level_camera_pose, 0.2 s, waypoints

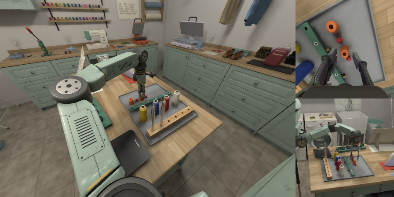R -44 408 554, 0 100 0, -15 0 99, 46. Base. Head -24 40. Camera 1356, 0 64 77, 100 0 0
R489602388500600500485500599046 B500500500 E500500

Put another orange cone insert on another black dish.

R489607388500600500485500599046 E501500
